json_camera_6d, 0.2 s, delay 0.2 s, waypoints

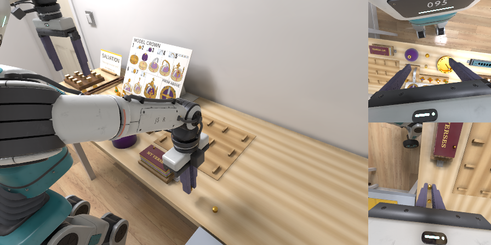R 16 187 627, 6 80 60, 65 -49 58, 14. L -396 -189 754, 6 80 60, -90 -21 37, 128. Base. Camera 580, -6 -80 -60
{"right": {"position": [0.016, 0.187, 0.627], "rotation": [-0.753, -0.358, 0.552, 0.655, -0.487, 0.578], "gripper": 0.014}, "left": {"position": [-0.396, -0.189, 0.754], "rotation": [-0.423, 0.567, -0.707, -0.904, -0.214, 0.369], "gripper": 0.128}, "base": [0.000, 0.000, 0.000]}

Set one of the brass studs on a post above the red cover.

{"right": {"position": [-0.029, 0.129, 0.658], "rotation": [-0.753, -0.364, 0.548, 0.656, -0.485, 0.579], "gripper": 0.009}, "left": {"position": [-0.396, -0.189, 0.754], "rotation": [-0.423, 0.567, -0.707, -0.904, -0.214, 0.369], "gripper": 0.128}, "base": [0.000, 0.000, 0.000]}
